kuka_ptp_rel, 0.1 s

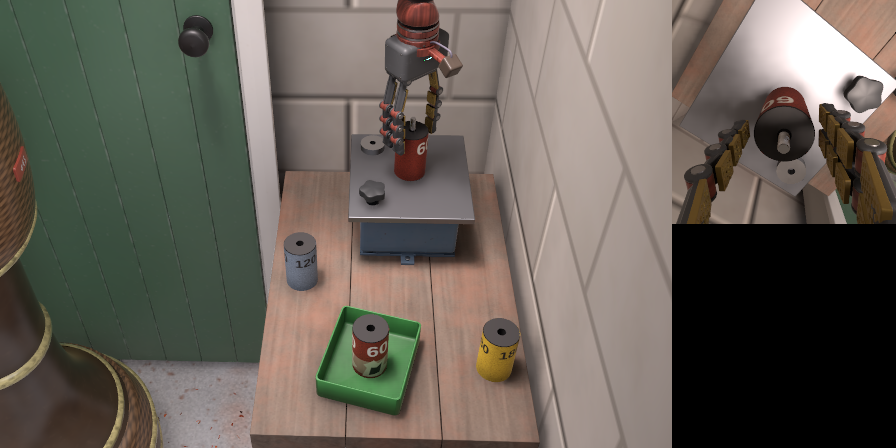R joints -2 65 15 42 0 56 -119, 843 34 217, 2 0 -100, -85 -53 -1, 68. Torso joints 388. Camera 641 -971 976, 5 72 -69, 100 -8 -1

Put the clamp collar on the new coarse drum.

PTP_REL {A1 -0.31, A2 -1.30, A3 0.30, A4 1.01, A5 -0.01, A6 0.00, A7 0.31}
